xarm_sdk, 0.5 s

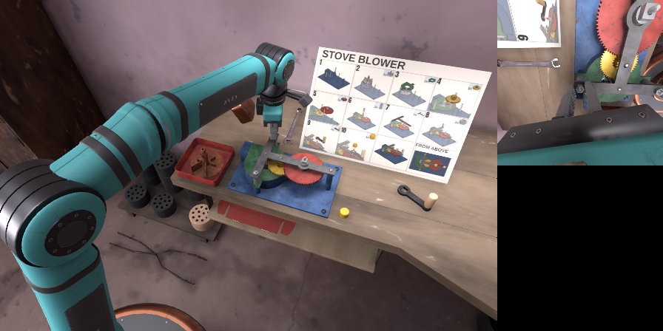R 772 21 904, 0 0 -100, -84 -54 0, 20. Camera 235 -382 1583, 45 44 -77, 63 -78 -7
arm.set_servo_cartesian([772.3, 20.9, 904.1, 179.9, -0.1, -57.3])
arm.set_gripper_position(153)

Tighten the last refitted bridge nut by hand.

arm.set_servo_cartesian([772.0, 21.2, 904.8, 179.9, 0.0, -45.2])
